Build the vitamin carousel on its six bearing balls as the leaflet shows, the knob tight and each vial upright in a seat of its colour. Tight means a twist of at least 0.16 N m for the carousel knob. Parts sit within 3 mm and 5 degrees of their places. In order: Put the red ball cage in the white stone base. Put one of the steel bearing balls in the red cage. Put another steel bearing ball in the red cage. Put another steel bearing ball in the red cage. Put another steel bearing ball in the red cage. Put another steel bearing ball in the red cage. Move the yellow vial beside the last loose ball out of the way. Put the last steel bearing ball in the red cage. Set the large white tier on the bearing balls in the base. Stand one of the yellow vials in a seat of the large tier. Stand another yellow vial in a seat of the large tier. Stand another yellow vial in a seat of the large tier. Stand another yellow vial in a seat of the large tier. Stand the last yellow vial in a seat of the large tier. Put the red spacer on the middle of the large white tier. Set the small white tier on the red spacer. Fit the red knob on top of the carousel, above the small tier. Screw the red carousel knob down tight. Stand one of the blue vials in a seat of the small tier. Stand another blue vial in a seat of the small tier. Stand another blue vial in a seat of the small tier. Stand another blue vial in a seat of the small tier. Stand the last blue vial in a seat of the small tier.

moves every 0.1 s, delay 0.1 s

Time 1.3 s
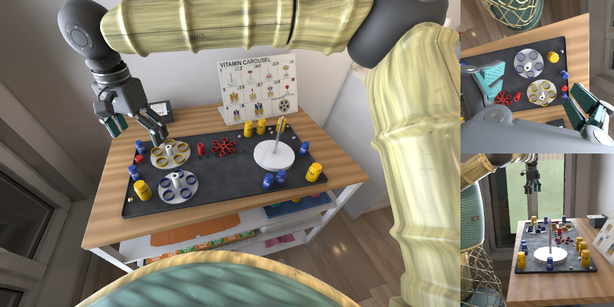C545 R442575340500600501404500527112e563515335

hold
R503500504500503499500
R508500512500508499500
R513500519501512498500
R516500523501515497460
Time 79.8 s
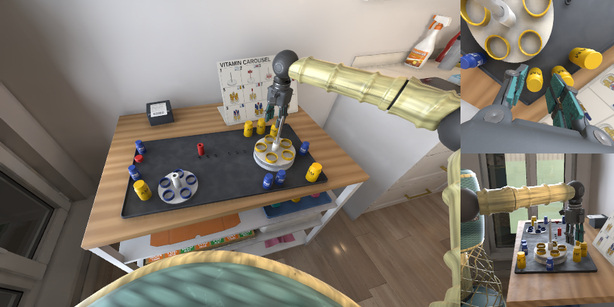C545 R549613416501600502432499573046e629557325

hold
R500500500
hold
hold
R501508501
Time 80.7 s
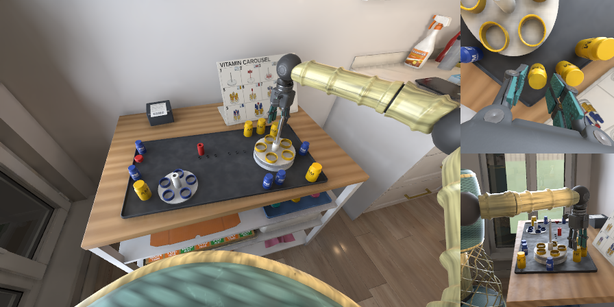C545 R552619419500600500433500574046e629561326

hold
hold
R499500500500500500476
hold
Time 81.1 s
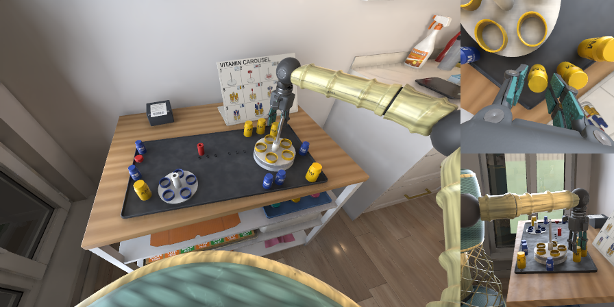C545 R552621419500600500433500574046e629561326

hold
hold
hold
hold
R499487499500501500500
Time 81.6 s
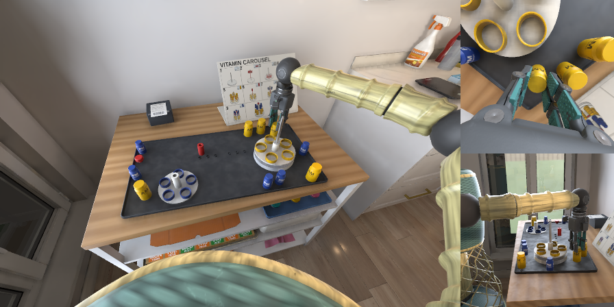C545 R552621419500600500433500574031e629561326

R497474496500502500500
R493466488500505500500
R489466479500507500500e505484494
R485475471500508500500e508488492
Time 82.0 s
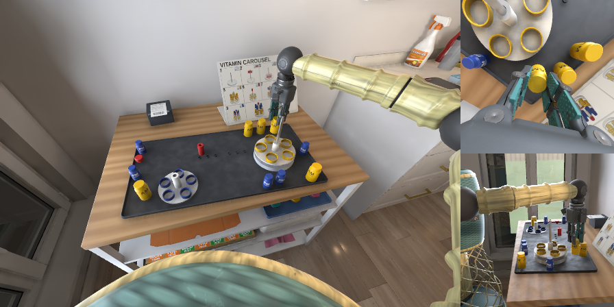C545 R549608414500600501438499579031e630555324

R482487466500509500500e509493492
R484495470499507500500e506494494
R489498479499504500500e504496496
R494500489499502501500
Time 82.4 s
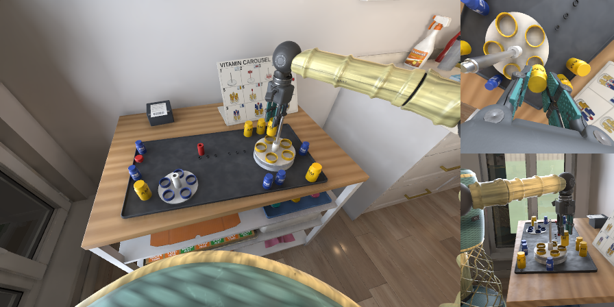C545 R543604402500600501446499584031e633552322

hold
hold
hold
hold
hold
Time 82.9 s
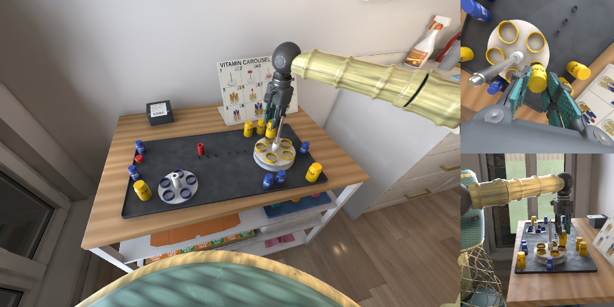C545 R542604401499600501447499585031e633552321

R500505498499500499500
R500510497
R500511498
R501509499
